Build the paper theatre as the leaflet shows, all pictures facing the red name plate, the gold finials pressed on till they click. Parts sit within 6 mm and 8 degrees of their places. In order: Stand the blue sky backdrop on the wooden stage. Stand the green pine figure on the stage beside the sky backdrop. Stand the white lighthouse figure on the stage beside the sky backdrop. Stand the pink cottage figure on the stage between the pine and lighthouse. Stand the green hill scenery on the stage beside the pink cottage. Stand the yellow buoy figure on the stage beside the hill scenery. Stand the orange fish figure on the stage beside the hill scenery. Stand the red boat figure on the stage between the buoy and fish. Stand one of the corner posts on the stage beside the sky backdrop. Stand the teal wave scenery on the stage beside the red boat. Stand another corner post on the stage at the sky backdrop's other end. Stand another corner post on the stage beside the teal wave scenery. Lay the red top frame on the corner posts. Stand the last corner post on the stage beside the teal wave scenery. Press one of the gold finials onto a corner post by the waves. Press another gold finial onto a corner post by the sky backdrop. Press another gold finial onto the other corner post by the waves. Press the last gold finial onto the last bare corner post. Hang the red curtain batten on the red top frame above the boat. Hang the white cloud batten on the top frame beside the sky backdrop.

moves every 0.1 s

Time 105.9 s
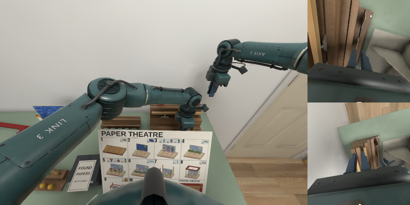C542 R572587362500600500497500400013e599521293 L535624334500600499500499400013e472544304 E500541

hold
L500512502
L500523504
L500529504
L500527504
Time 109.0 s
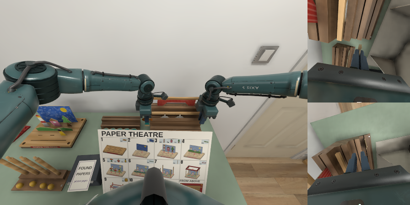C542 R561615341501600501497501400013e606529290 L489615344500600499501499400002e430536309 E500541

R493519487 L474497505
R496510493 L487499503
hold
hold
L500500500
R500501500
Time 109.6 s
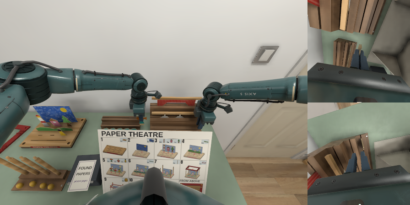C542 R559619339501600501497501400013e606531290 L484614345500600499501499400002e425535308 E500541

R500509496
R501518492
R501525490e497508503
R500526492
R500523494
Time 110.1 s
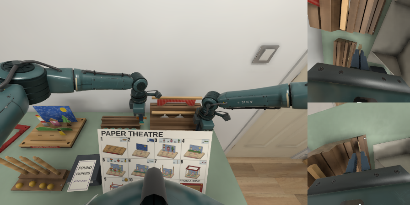C542 R559629335501600500497500400013e605533291 L484614345500600499501499400002e425535308 E500541

R500519498e500514501
R500516500e501518500 Le500498500
R500516500
R501515500
R500513500
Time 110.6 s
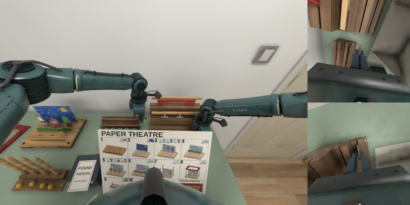C542 R560638335501600500497500400013e604541291 L484614345500600499501499400002e425535308 E500541

R500509500
R500503500
R500500500
R500500500499500500487
R500500500
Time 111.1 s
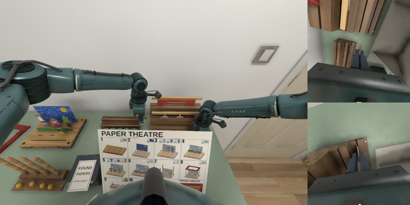C542 R560640335501600500497500400005e604542292 L484614345500600499501499400002e425535308 E500541

hold
hold
hold
hold
R500489500 L490500502
R499477500 L481500503
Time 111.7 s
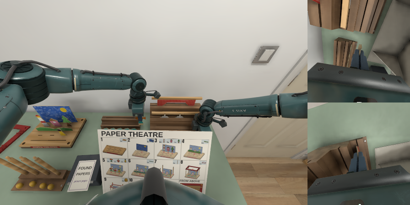C542 R559637335501600500497500400002e604542291 L481614346500600499501499400002e424535307 E500541

R493465501 L478500504
R485459502500499500500 L482500503
R475458504 L490500502
R468461504
R464462504 L500500500
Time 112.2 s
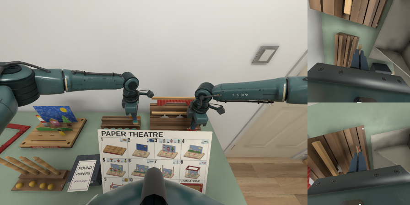C542 R548616336500600500498500400002e603533292 L476614347500600499501499400002e418535306 E500541

R464463505e478480512
R466465505500499500500
R470469504
R477476503
R484483502 L500500500
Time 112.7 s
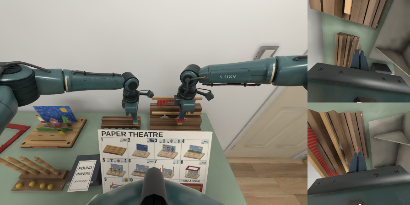C542 R533601339500600500499500400002e593524298 L476614347500600499501499400002e419535306 E500541

R492492501
hold
R500500500
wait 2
B500501500
B500503500
B500506500
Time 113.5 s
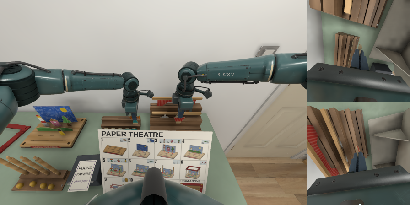C542 R531599339500600500499500400002e591524298 L475614347500600499501499400002e418535306 E500541

B500509500
B500512500
B499515499
B499517499
B499520499
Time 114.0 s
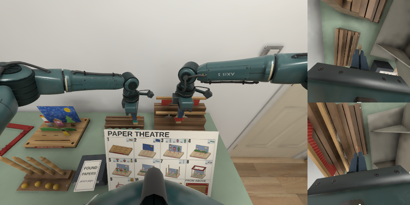C542 R532599339500600500499500400002e591524298 L475614347500600499501499400002e418535306 E500541

B500522500
B500524500
B500526500
B499529499
B499531499
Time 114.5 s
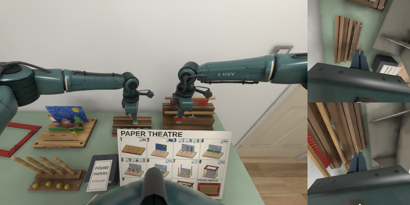C542 R531599339500600500499500400002e591524298 L475614347500600499501499400002e418535306 E500541

B499532499
B499534499
B499535499
B499537499
B499538499
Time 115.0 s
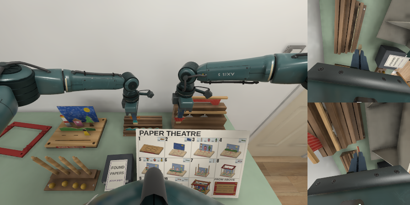C542 R532599339500600500499500400002e591524298 L476614347500600499501499400002e418535306 E500541

B499539499
B499540499
B499541499
B499542499
B499542499
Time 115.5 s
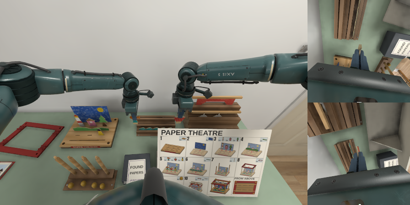C542 R532599339500600500499500400002e591524298 L475614347500600499501499400002e418535306 E500541

B499542499
B499542499
B499542499
B499541500
B499541500
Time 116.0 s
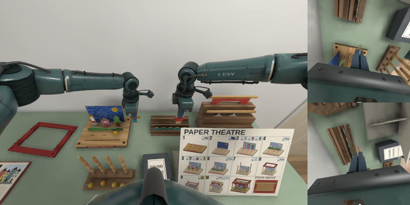C542 R532599339500600500499500400002e591524298 L476614347500600499501499400002e419535306 E500541

B499540499
B499539498
B499538499
B499537499
B499536499
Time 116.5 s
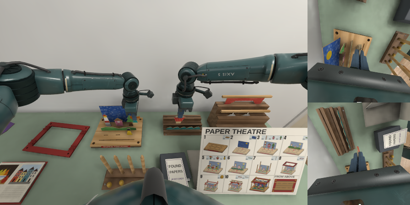C542 R532599339500600500499500400002e591524298 L475614347500600499501499400002e418535306 E500541

B499534499
B499533500
B499531500
B500529499
B500526499
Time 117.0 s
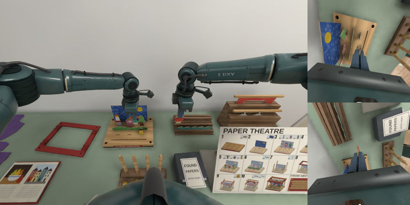C542 R532599339500600500499500400002e591524298 L476614347500600499501499400002e419535306 E500541

B500524499
B499522500
B499520500
B499517500
B500515499
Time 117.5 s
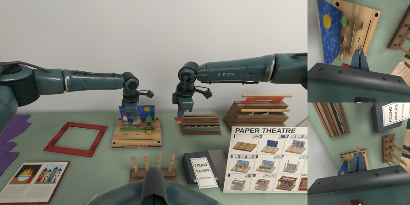C542 R532599339500600500499500400002e591524298 L476614347500600499501499400002e419535306 E500541

B500512499
B500510500
B500507500
hold
B500501500
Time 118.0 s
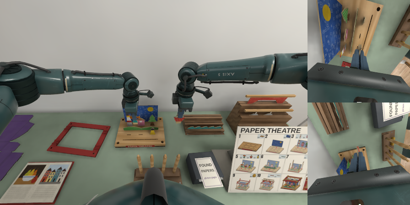C542 R532599339500600500499500400002e591524298 L476614347500600499501499400002e419535306 E500541

hold
hold
L494507500
L488516499
L482525498500499500500
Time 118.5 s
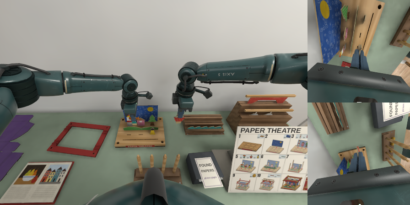C542 R532599339500600500499500400002e591524298 L473617346500600499501499400002e417537305 E500541

L479530498
L478531499500499500500
L480529499
L487523499
L494517499e499507499
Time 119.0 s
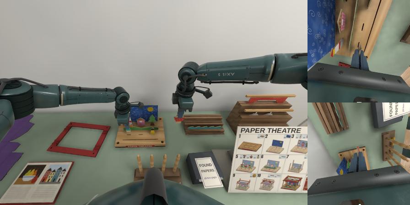C542 R532599339500600500499500400002e591524298 L463632346500600499503499400002e412544303 E500541

L498509500e501502500
Le502499501
hold
hold
L500504501
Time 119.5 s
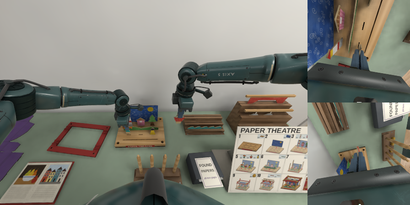C542 R532599339500600500499500400002e591524298 L463634346500600499503499400002e413545304 E500541

L500509501
L500510501500499499500
L500508500
L500505500
L500504500
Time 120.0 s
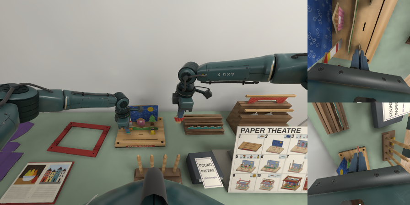C542 R532599339500600500499500400002e591524298 L463638346500600499504499400002e413547303 E500541

hold
hold
L500500499
L501500497
L500501497
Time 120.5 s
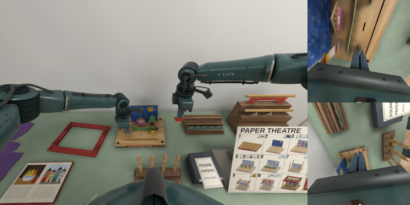C542 R532599339500600500499500400002e591524298 L463639345500600499503499400002e413548303 E500541

hold
L500501502
L500501504
L500501504
hold
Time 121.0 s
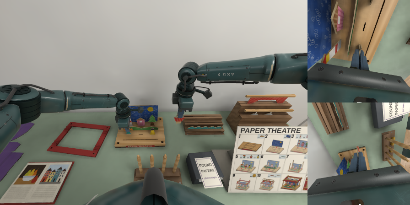C542 R532599339500600500499500400002e591524298 L463639346500600499504499400002e414548304 E500541

L500500499
L500501497
L501501497
L502501500
L500502500
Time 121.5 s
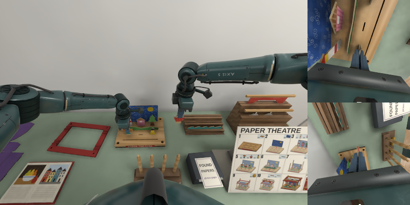C542 R532599339500600500499500400002e591524298 L463639346500600500504500400002e414548303 E500541

L497502501
L498503501
L501502500
L501502500
hold
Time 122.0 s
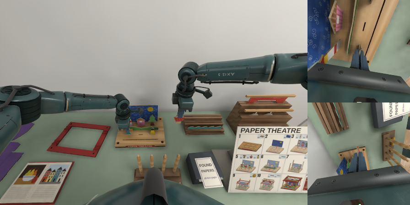C542 R532599339500600500499500400002e591524298 L463640346500600499504499400002e414549303 E500541

hold
hold
L500501500
L500504500
L500505500
L500505500
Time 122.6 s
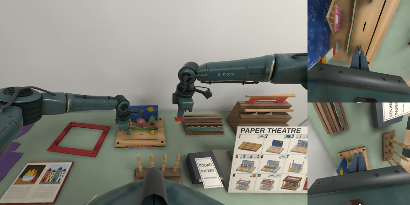C542 R532599339500600500499500400002e591524298 L463642346500600499504499400002e414550303 E500541

hold
L500501500500500500514
hold
hold
hold
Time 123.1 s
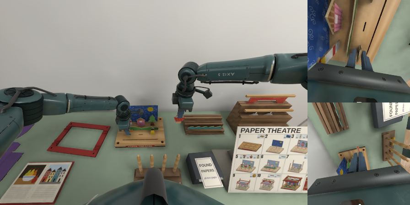C542 R532599339500600500499500400002e591524298 L463642346500600499504499400016e414550303 E500541

L500498500
L500489500
L500478500500500500514
L498466497e491477499
R498501500 L494460491
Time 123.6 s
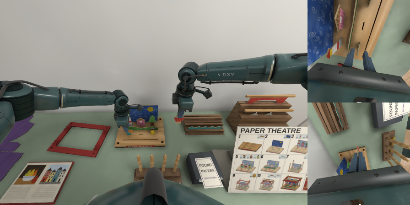C542 R532600339500600500499500400002e591524298 L462632345500600499504499400030e412545303 E500541

R489504501 L488460481
R477507503 L481465471
R464511506 L478468466
R455514507 L477469465
R451516507501499500500 L477469465499501500500e467481472
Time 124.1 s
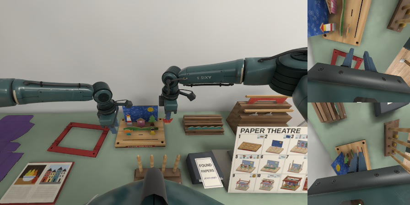C542 R515605341500600499499499400002e579527304 L453614330501600500503500400030e395534294 E500541

R449516508 L477470465e469482470
R448516508 L479472467
R448517508 L482475471
R451522507 L486481478
R456527507501499500500 L490487484
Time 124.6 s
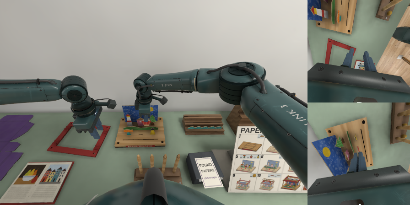C542 R490614345501600499500499400002e553537308 L444601315501600499503499400030e382527280 E500541

R468535505 L495494492
R481539504 L499498497
R493535503 L500500500
R498525502
R499513500
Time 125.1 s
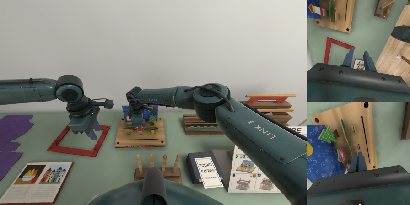C542 R482631347501600500500500400002e539549305 L443600314501600499503499400030e380527277 E500541

hold
hold
R501500501
hold
R501504501
R501508501499500501500
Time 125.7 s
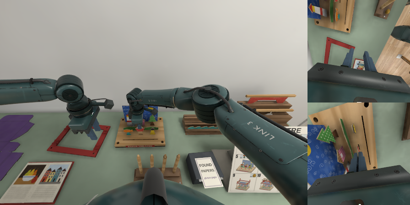C542 R482631347501600500500500400002e538550304 L443600314501600499503499400030e380527278 E500541

R501510500
R500508500
R500505500
R500503500
R500502500
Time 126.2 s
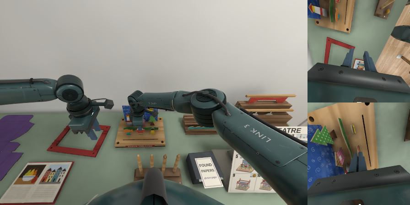C542 R482635347500600499500499400002e538553304 L443600314501600499503499400030e380527278 E500541

R500502500
R500501499
R501500497
R501500498
hold
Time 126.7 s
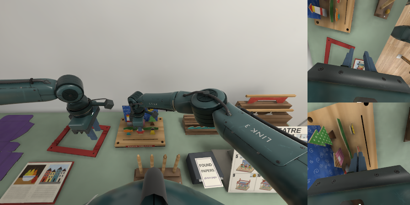C542 R483635346500600499500499400002e538553304 L443600314501600499503499400030e380527278 E500541

R500501502
R499500504
hold
R500501502
R500501498501500500500
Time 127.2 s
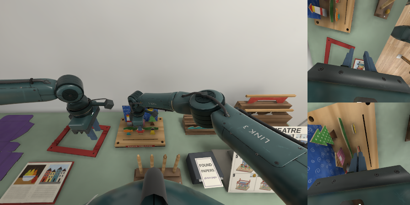C542 R483636347500600499500499400002e537554303 L443600314501600499503499400030e380527278 E500541

R501501495
R502502496
R502502500
R499502501
R497503501
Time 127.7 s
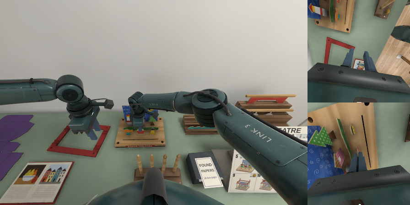C542 R483636347500600500500500400002e538553304 L443600314501600499503499400030e380527278 E500541

R498503501
R500502501
R501501500
hold
hold
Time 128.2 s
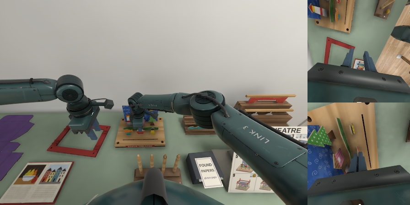C542 R483637347500600500500500400002e537554303 L443600314501600499503499400030e380527278 E500541

hold
R500502501
R500504501
R500505500
R500504500
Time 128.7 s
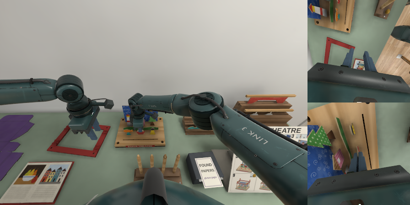C542 R483639347500600500500500400002e537555303 L443600314501600499503499400030e380527278 E500541

R500503500
R500502500500500500514
hold
hold
hold
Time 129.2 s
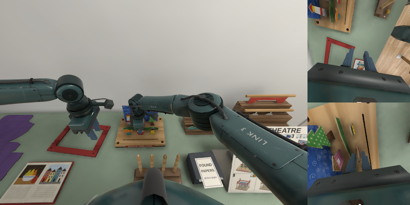C542 R483639347500600500500500400016e536556303 L443600314501600499503499400030e380527278 E500541

R500498500 L502500499
R500487500 L509499495
R501475500500500500496 L519499489
R507463500 L531499483
R517458498e527466510 L539499479e521492523
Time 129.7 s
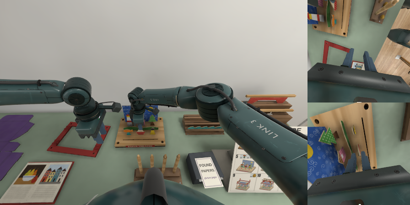C542 R484628347500600500500500400016e541549305 L452599309501600499503499400030e384526282 E500541

R533465497 L543498476
R547477495 L545498475
R555487495 L546499474500500500500
R557491495 L546499475
R558496494 L542499476e542493525
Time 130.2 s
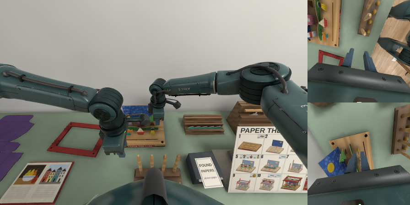C542 R509618344500600501500501400012e566536307 L475598296500600499503499400030e401523296 E500541

R558499494 L537499479
R558501494 L527501485
R557502494499501500500e544493485 L518504490
R557505495 L508504495
R556507495
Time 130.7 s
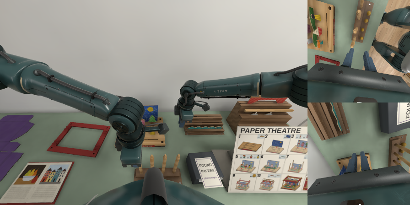C542 R539619341500600500500500400012e591533299 L486599290500600499503499400030e416522303 E500541

R553511494
R547512495
R537511496
R525507498
R513503499
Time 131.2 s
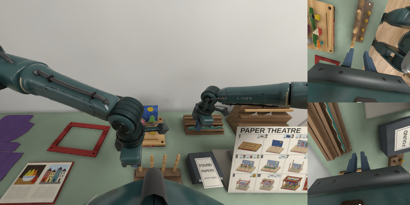C542 R559624338500600500500500400012e605535291 L486599290500600499503499400030e415522303 E500541

hold
hold
hold
L500506509
L500512517500501500500
